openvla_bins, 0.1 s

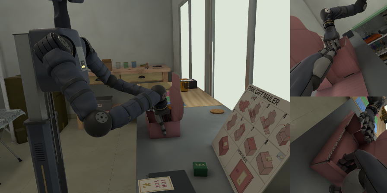R 88 167 1086, 27 96 10, -4 -9 99, 41, tips 15 19 124, 21 75 126, 4 74 125, -12 75 122, -27 76 109. L 62 139 1297, 6 93 -35, -15 36 92, 28, tips 49 -105 75, 27 -144 97, 4 -153 102, -18 -145 98, -40 -122 87. Base. Camera 442, -6 -97 -22

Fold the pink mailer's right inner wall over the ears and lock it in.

128 128 128 128 128 128 105 128 128 128 127 127 127 128 128 128 128 128 128 128 128 128 127 131 129 130 127 130 78 128 128 128 128 128 128 128 128 128 128 128 128 128 128 128 128 128 128
